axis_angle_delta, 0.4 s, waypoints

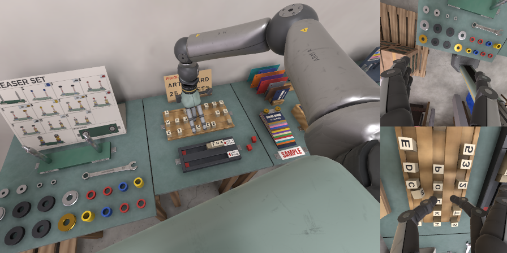R 562 -220 887, -9 -1 -100, -100 2 9, 25, tips 0 -22 145, 23 102 129, 0 21 147, -23 97 134. L 347 444 1177, 0 0 -100, 0 -100 0, 126, tips 0 76 145, 23 -74 147, 0 -74 147, -23 -74 147. Base. Head -23 56. Camera 120 -27 1514, 51 -22 -83, -39 -92 0

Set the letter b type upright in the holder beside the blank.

right position: 5.9 -0.6 -0.4; rotation: 0.00 -0.07 1.00 8.7; gripper: 4.3; thumb: 0.0 -0.8 0.0; index: 0.0 0.1 0.0; middle: 0.0 0.8 0.0; ring: 0.0 0.4 -0.4
left position: 0.0 0.0 0.0
base: 0.0 0.0 0.0
head: 0.2 0.0
